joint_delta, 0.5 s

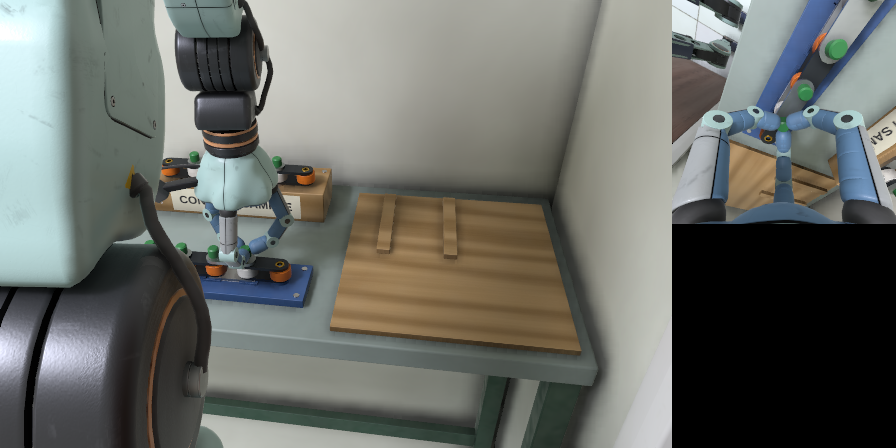R joints -7 20 127 -2 26 8, 363 45 899, 0 0 -100, 100 0 0, 9, tips 0 -13 132, 11 6 132, -11 6 132. Torso joints 285. Base. Camera -169 -153 1326, 81 13 -57, 15 -99 -1

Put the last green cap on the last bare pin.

R500504501500495500510t500494500i505503501m495502501 B500500500
